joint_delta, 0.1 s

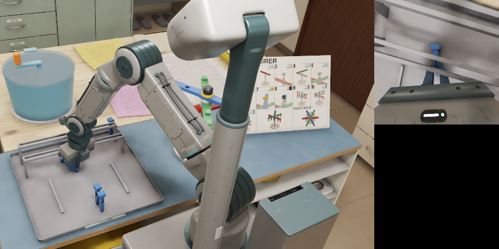R joints -16 52 6 100 -13 16 12, 600 198 841, 21 9 -97, 33 -94 -1, 12. Torso joints 588. Base. Camera -497 534 1901, 65 -46 -60, -51 -85 10

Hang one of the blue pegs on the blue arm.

R501490501511500499500488 B500500500
